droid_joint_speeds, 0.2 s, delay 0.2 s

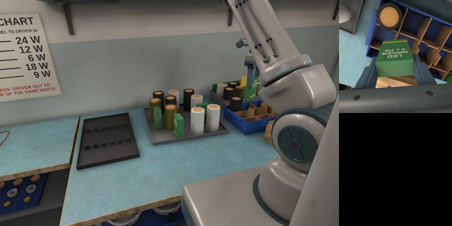R joints -12 42 -58 95 38 66 98, 535 -233 205, -1 0 -100, 45 -89 0, 51. Torso joints 509. Base. Camera -161 333 486, 86 -24 -45, -28 -96 -3

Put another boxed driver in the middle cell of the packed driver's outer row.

[0.41, 0.13, -0.06, 0.00, 0.17, -0.04, 0.23, 0.62, 0.000, 0.000, 0.000, 0.00]
